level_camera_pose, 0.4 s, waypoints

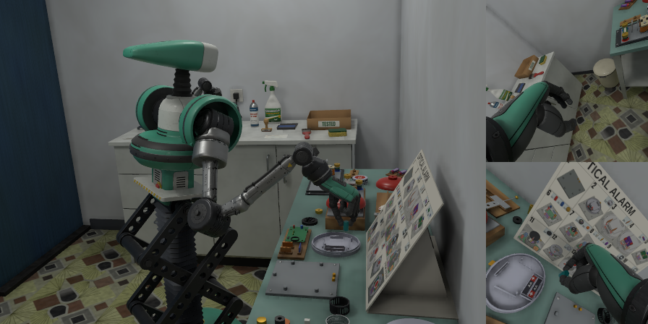R 238 538 1235, 0 100 1, 98 0 -21, 1, tips 15 37 124, 16 60 125, 7 45 63, -10 43 56, -22 42 51. L -84 455 2197, 0 100 1, -90 0 -43, 30, tips 15 -24 125, 24 -69 126, 6 -69 125, -10 -41 66, -21 -39 59. Base. Camera 648, -2 28 96, 100 7 0
R559635559500600501598500479001t500500500i500500500m500500500r500500500l500500500 L479614799500600501410500457030t500500500i500500500m500500500r500500500l500500500 B500500500

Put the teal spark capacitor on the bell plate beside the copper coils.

R560631592500600502597500524000t502513496i502487496m500499500r500499500l501499500 Ll500500499
